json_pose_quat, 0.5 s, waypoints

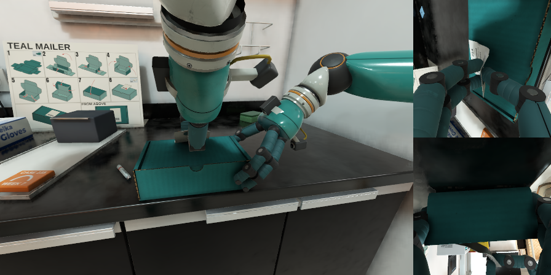R 486 -76 28, -9 73 -67, -99 -12 0, 111, tips 0 -67 147, 12 60 149, -12 64 148. L 459 2 100, 70 8 -71, -71 -7 -70, 0, tips 0 6 144, 12 -6 146, -12 -4 147. Base. Head -3 20. Camera 201 -5 182, 94 -5 -34, -6 -100 0
{"right": {"position": [0.486, -0.076, 0.028], "rotation": [0.267, -0.683, 0.608, 0.303], "gripper": 0.111, "thumb": [0.000, -0.067, 0.147], "index": [0.012, 0.060, 0.149], "middle": [-0.012, 0.064, 0.148]}, "left": {"position": [0.459, 0.002, 0.100], "rotation": [0.283, -0.688, 0.619, -0.252], "gripper": 0.000, "thumb": [0.000, 0.006, 0.144], "index": [0.012, -0.006, 0.146], "middle": [-0.012, -0.004, 0.147]}, "base": [0.000, 0.000, 0.000], "head": [-0.058, 0.351]}

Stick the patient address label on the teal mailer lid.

{"right": {"rotation": [0.262, -0.683, 0.612, 0.300], "gripper": 0.097, "thumb": [0.000, -0.046, 0.151], "index": [0.012, 0.034, 0.151], "middle": [-0.012, 0.049, 0.152]}, "left": {"position": [0.453, 0.001, 0.077], "rotation": [0.214, -0.715, 0.639, -0.187], "thumb": [0.000, 0.008, 0.144], "index": [0.012, -0.008, 0.146], "middle": [-0.012, -0.006, 0.147]}}
